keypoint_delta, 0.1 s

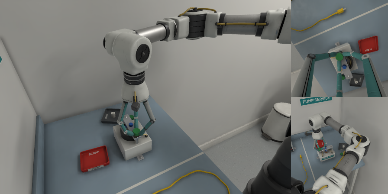R -33 432 425, 0 100 0, -90 0 43, 22, tips 0 -18 199, 15 9 199, -15 8 199. Base. Camera 550, 0 56 83, 100 0 0

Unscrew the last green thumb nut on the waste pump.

R501500500489500522510500477t500510497i489489495m513491495 B500500500
